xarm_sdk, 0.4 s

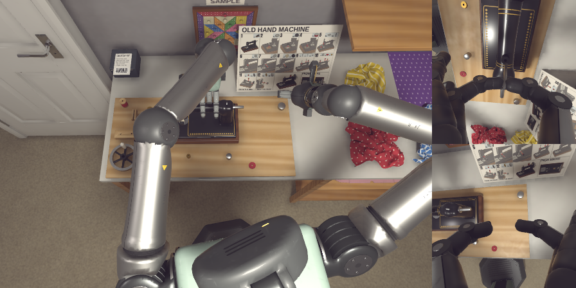R 541 -271 377, 57 0 -82, -13 -99 -9, 28, tips 0 -24 129, 23 99 133, 0 22 131, -23 101 131. L 637 -7 281, -3 2 -100, 99 -17 -3, 0, tips 0 10 128, 23 -78 145, 0 -7 130, -23 -81 144. Base. Camera 119 55 1199, 34 -5 -94, -18 -98 -1
right.set_servo_cartesian([541.2, -271.1, 376.9, -173.9, -34.0, -11.2])
right.set_gripper_position(190)
right.move_thumb(0.0, -23.8, 128.7)
right.move_index(23.0, 98.7, 132.6)
right.move_middle(0.0, 22.1, 131.1)
right.move_ring(-23.0, 100.7, 130.9)
left.set_servo_cartesian([636.6, -7.0, 281.5, -178.2, -0.6, 80.3])
left.set_gripper_position(0)
left.move_thumb(0.0, 10.0, 128.4)
left.move_index(23.0, -77.6, 144.8)
left.move_middle(0.0, -7.4, 129.8)
left.move_ring(-23.0, -80.8, 144.3)
base.move(0.0, 0.0, 0.0)

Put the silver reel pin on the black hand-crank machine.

right.set_servo_cartesian([541.6, -270.5, 376.9, -174.0, -34.0, -11.2])
right.move_thumb(0.0, -23.6, 128.8)
right.move_index(23.0, 102.9, 128.6)
right.move_middle(0.0, 21.3, 131.1)
right.move_ring(-23.0, 103.1, 128.6)
left.set_servo_cartesian([636.3, -5.6, 280.4, -178.2, -0.6, 80.4])
left.move_thumb(0.0, 2.7, 124.3)
left.move_index(23.0, -77.7, 144.7)
left.move_middle(0.0, 5.0, 122.2)
left.move_ring(-23.0, -80.5, 144.4)
base.move(0.0, -0.1, 0.0)
